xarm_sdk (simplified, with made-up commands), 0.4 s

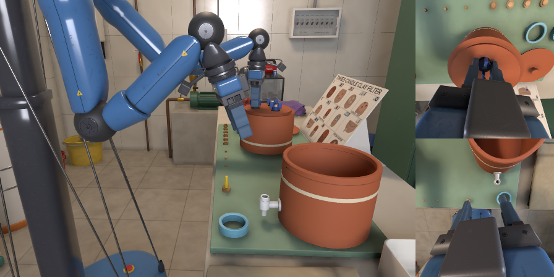R 426 -301 1027, 34 -7 -94, -9 -100 4, 62. L 616 91 994, 0 0 -100, 49 87 0, 27. Base. Camera 216 -897 1223, 20 92 -33, 98 -22 -1
right.set_servo_cartesian([425.6, -301.3, 1027.5, 177.7, -20.3, -4.4])
right.set_gripper_position(558)
left.set_servo_cartesian([616.4, 90.6, 993.8, -180.0, -0.1, 150.9])
left.set_gripper_position(243)
base.move(0.0, 0.0, 0.0)

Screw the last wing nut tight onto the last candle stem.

left.set_servo_cartesian([615.7, 90.2, 993.5, -180.0, -0.1, 148.9])
left.set_gripper_position(165)
base.move(-0.1, 0.0, 0.0)
